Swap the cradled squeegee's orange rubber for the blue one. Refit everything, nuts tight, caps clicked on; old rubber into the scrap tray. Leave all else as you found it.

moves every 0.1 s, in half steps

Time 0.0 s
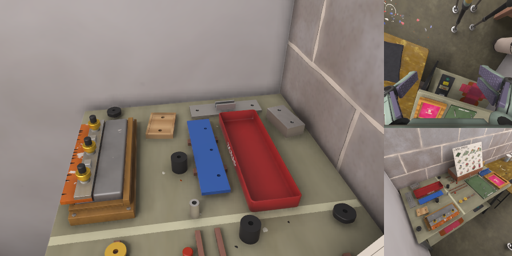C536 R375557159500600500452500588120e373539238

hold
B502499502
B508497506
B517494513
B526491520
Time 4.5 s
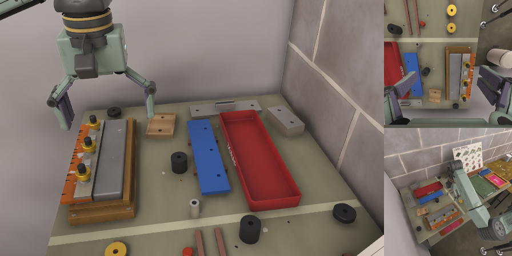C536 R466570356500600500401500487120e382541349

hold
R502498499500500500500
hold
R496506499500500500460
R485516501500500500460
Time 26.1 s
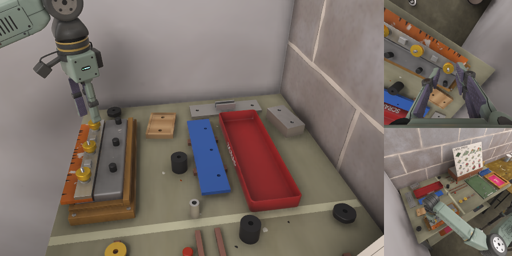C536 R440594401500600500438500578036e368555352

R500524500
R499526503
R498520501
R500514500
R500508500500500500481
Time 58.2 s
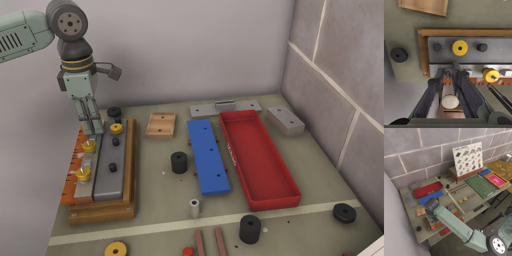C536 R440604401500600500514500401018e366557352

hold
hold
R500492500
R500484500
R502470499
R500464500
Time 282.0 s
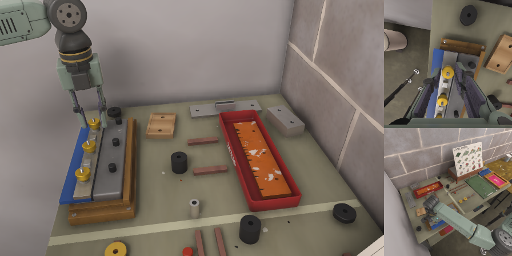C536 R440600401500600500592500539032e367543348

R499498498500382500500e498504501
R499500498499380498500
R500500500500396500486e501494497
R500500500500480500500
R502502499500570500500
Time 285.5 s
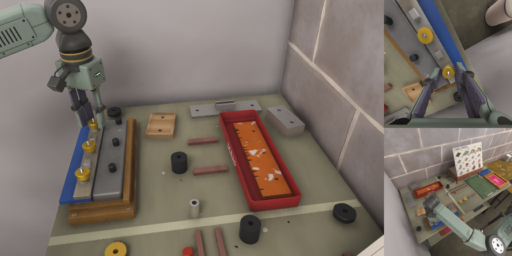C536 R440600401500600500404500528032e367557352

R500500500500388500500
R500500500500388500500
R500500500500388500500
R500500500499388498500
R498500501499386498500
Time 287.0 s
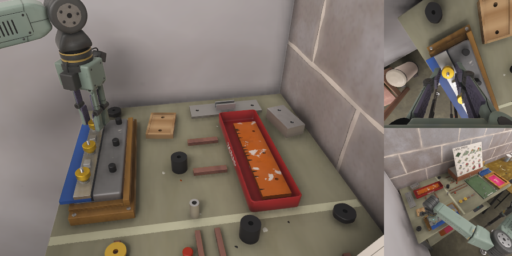C536 R440600401500600500597500477032e367546349

R500500500500388500500e504480494
R500498500500388500500e500500500
R500500500500388500500
R499500498498390501500e501494497
R501498497500390500500e499506503
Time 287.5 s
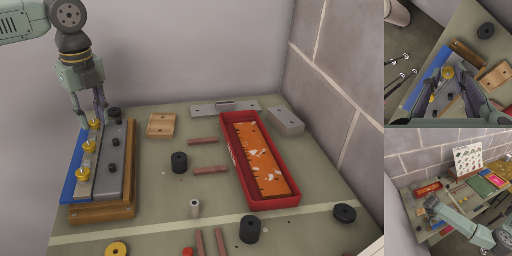C536 R440600401500600500567500574032e367543348

R502500499500388500500
R500502500500388500500
R500500500500390500500
R500500500500394500500
R500500500500434500500
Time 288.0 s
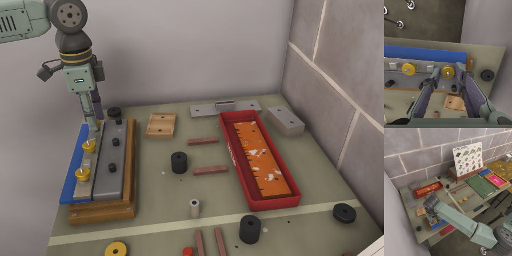C536 R440600401500600500470500595032e368540347

hold
hold
hold
R500500500500548500486
R500500500500594500500
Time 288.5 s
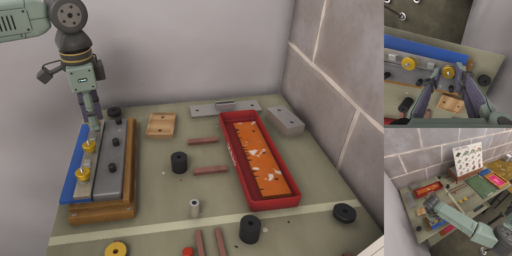C536 R440600401500600500474500597032e368540347

R500500500500612500500
R500500500500610500500
R500500500500614500500
R500500500500612500500
R500500500500612500500
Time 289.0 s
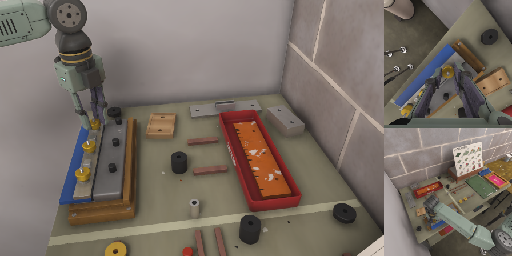C536 R440600401500600500572500570026e367545349

R500500500500612500500
R500500500500610500500
R500500500500614500500
R500500500500614500500
R501500502500614500500
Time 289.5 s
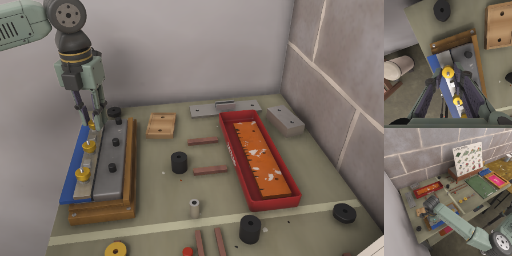C536 R440600401500600500595500470026e366550350

R501500502500610500500
R501500502500610500500
R501500502500610500500
R501500502502612499500
R501500502502612499500
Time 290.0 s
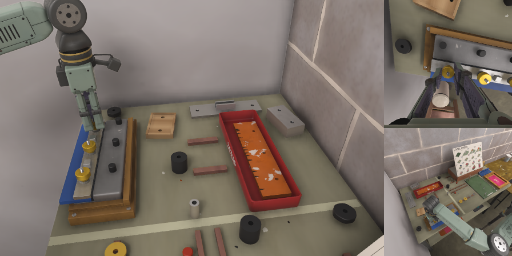C536 R440600401500600500521500402026e366554351

R501500502500612500500
R501500502500614500500
R500500500502612499500
R500500500502614499500
R500500500500612500500
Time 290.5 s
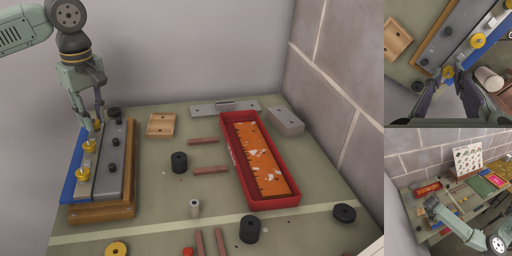C536 R440600401500600500424500434026e367557352

R502500499500612500500e502496499
R502500499500616500500
R500500500500614500500
R500500500502616499500
R500500500502616499500
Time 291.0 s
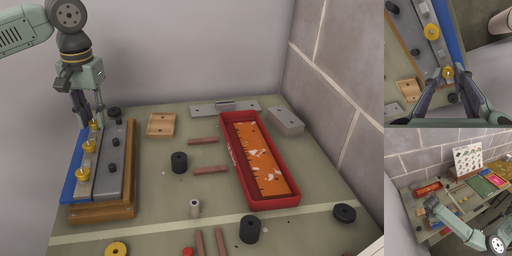C536 R440600401500600500403500522027e367557352

R500500500500608500500
R500500500500568500500
R500500500500524500500
hold
hold
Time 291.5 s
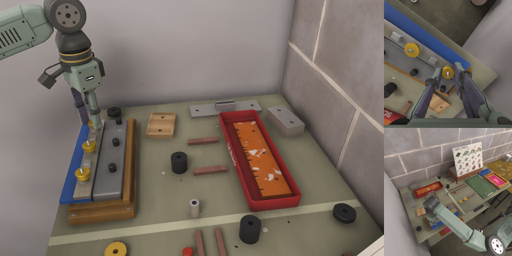C536 R440600401500600500433500574026e367558352

R502500499500504500510
hold
R502500499500502500500
hold
R498498501500498500500
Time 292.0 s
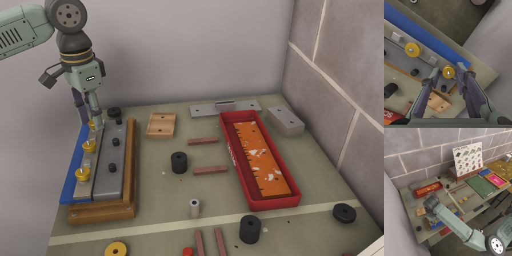C536 R440600401500600500434500575036e367558352

R498490501500486500500
R503478503500468500500
R525470513500442500500
R547472526500418500492
R557492531500406500500
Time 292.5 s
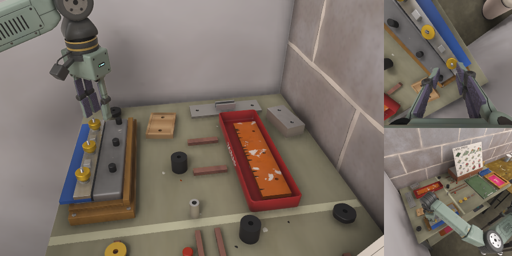C536 R445594404500600500409500541036e375554352

R554512528500410500500
R534520518502432499500
R511518507502456499500
R499514503500480500500
R498510501500494500500
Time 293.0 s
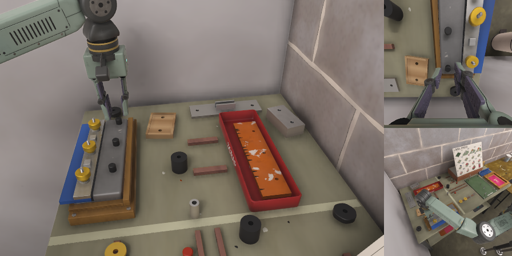C536 R453598408500600500401500488028e384555353

hold
hold
hold
hold
R502510499
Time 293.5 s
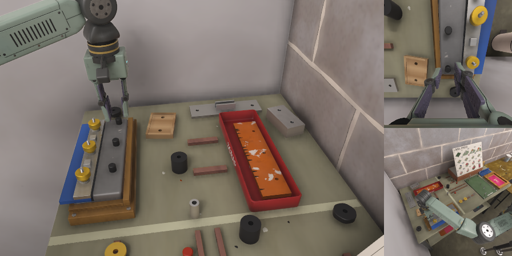C536 R453599408500600500401500487028e383555353

R502518499
R501520502
R501514502
R500508500
hold
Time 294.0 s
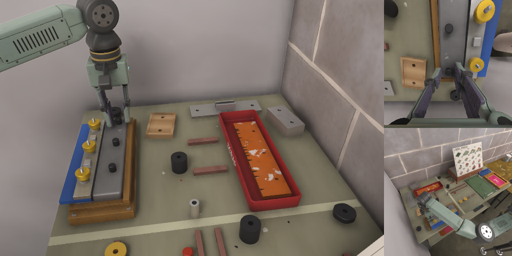C536 R453603408500600500401500487028e383557354

hold
R500500500500500500472
hold
hold
hold
hold
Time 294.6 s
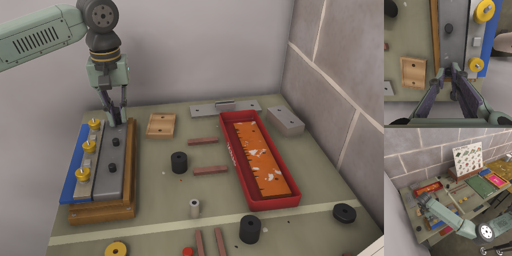C536 R453603408500600500401500487014e383557354

hold
hold
hold
hold
hold
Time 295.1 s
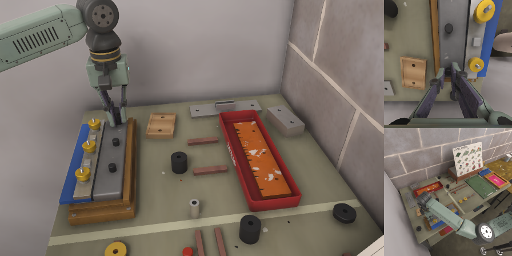C536 R453603408500600500401500487013e383557354

R500490500
R500478500
R500468500
R495464497
R476466485
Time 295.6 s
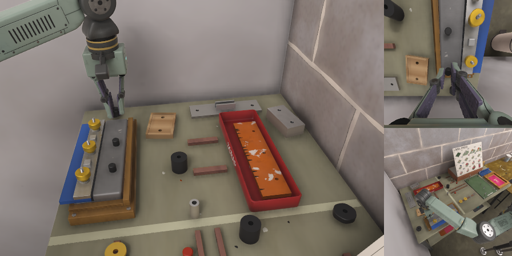C536 R453596408500600500401500487013e384554353

R453470474
R442480471
R446492472
R466502482
R489506493
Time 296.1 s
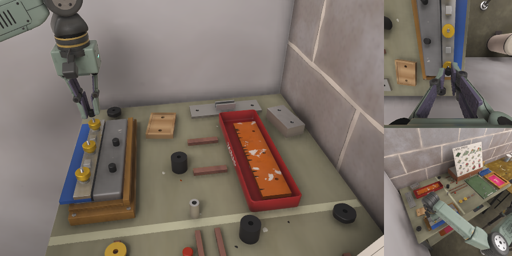C536 R440592401500600500401500487013e368552351

R500506500
R503504501
R500502500
hold
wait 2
R500502500
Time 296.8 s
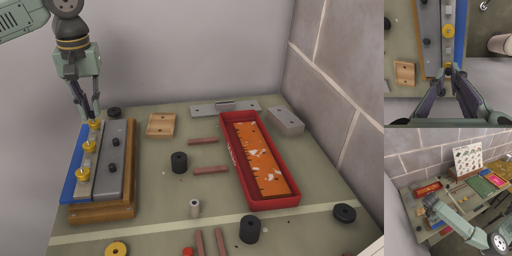C536 R440593401500600500401500487013e368553351

R500504500
R500506500
R500508500
R500512500
R500516500
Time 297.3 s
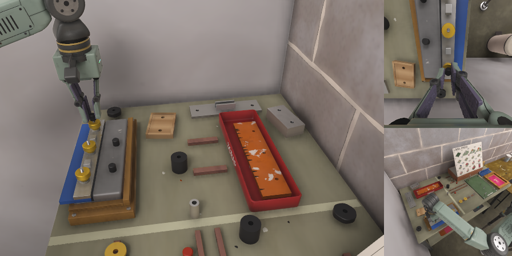C536 R440595401500600500401500487013e368554351

hold
R500504500
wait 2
R500510500
R500516500
R500522500
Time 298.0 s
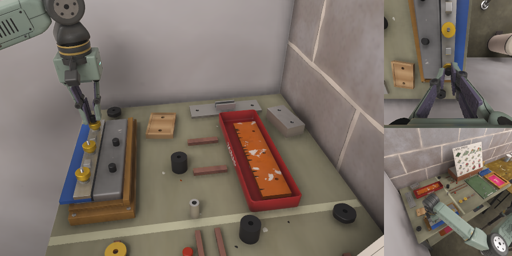C536 R440596401500600501401500487013e367554351

R500528500
hold
hold
R500516500498500501500
R500506500
R500500500
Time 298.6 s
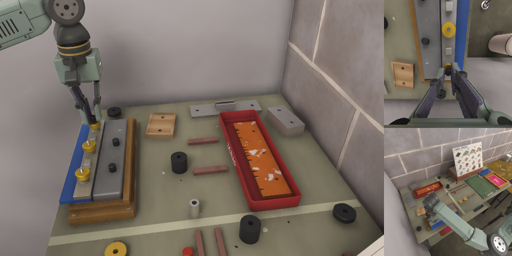C536 R440596401500600500401500487013e367554351

R500496500
hold
hold
R500496500500500500515
hold
hold
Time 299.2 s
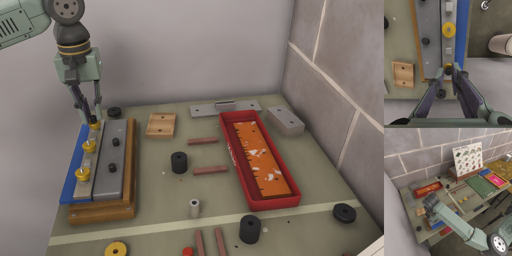C536 R440596401500600500401500487020e367554351

hold
hold
hold
R500494500
R500484500
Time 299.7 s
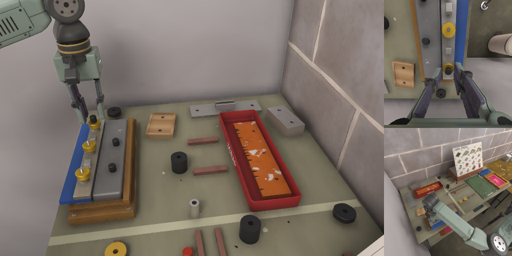C536 R440595401500600500401500487028e368554351

R516480484
R543480458
R564496440
R571520434
R553534450
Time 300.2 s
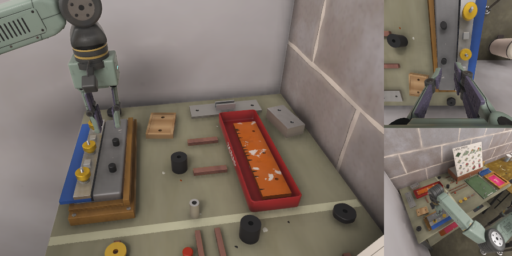C536 R454595388500600500401500487028e373552352

R526528476
R505516496
R498510501
R498508501
hold
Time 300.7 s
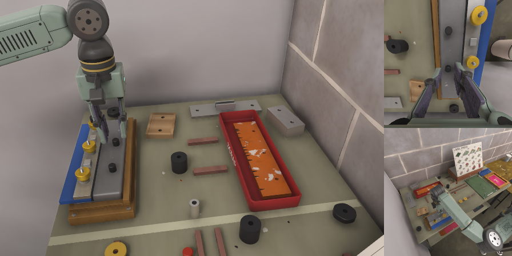C536 R455598387500600500401500487028e373554352

R500500500
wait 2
R500510500
R500520500
R500520500
R500514500
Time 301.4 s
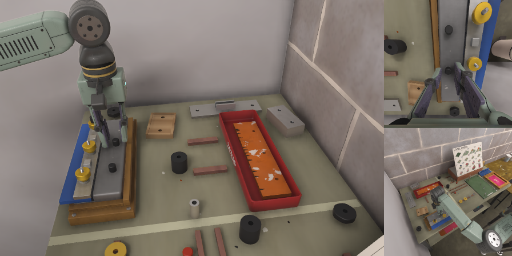C536 R455601387500600500401500487028e373556353

R500508500
hold
hold
R500500500500500500472
hold
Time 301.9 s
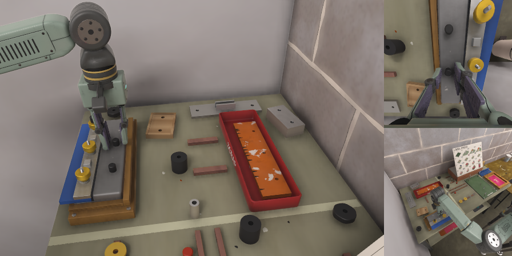C536 R455603387500600500401500487025e373556353

hold
hold
hold
hold
hold
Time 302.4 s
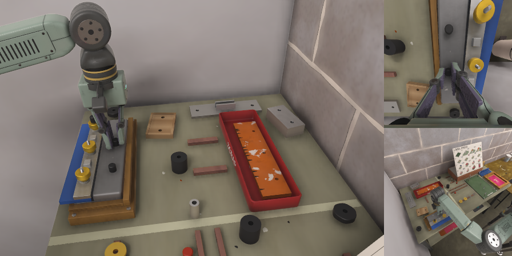C536 R455603387500600500401500487013e373556353

hold
hold
hold
R500490500
R500478500
R500468500
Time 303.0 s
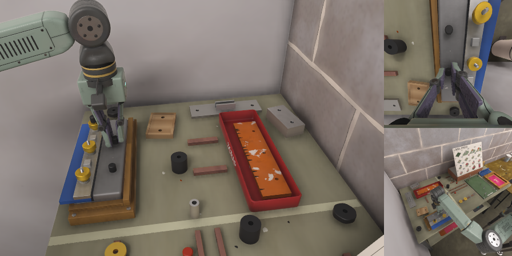C536 R455601387500600500401500487013e373555352

R497464497
R477466487
R454470476
R441482469
R445492470
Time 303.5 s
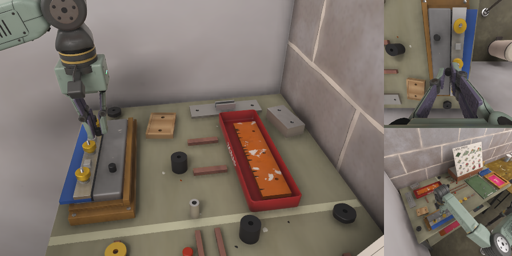C536 R447592382501600501401501487013e365551350

R469502483
R490506495
R500506500
R502504499
hold
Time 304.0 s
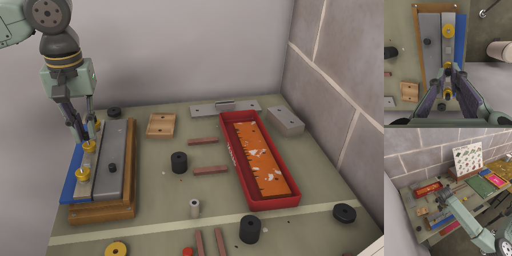C536 R443593380500600500401500487013e360552349

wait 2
R500502500
R500504500
R500506500
R500508500
R500512500
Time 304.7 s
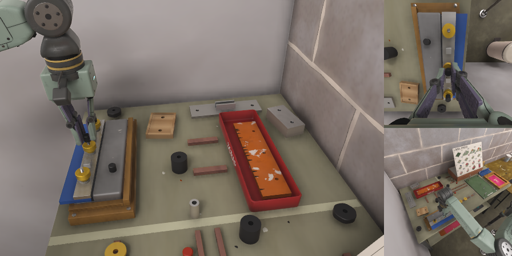C536 R443594380500600500401500487013e360552349

R500516500
hold
hold
hold
R501510502
R501516502
